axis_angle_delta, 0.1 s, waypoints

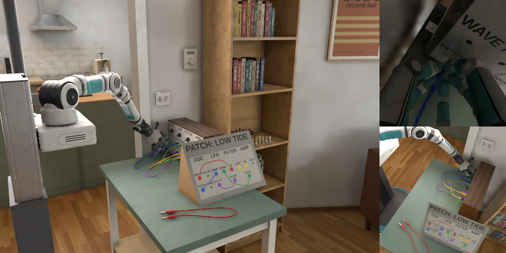R 721 445 69, 72 4 -69, -24 -92 -30, 17, tips 0 -16 147, 15 -5 147, 9 13 147, -9 15 147, -16 -6 147. Base. Camera -113 -1311 735, 48 83 -27, 86 -50 -1

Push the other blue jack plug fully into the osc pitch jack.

position: 0.7 -0.1 0.2; rotation: 0.00 -1.00 0.00 7.1; gripper: 1.8; thumb: 0.0 0.0 0.0; index: 0.1 0.0 0.0; middle: 0.1 0.0 0.0; ring: -0.5 -3.0 -1.5; little: 1.4 2.8 -1.6
base: 0.0 0.0 0.0
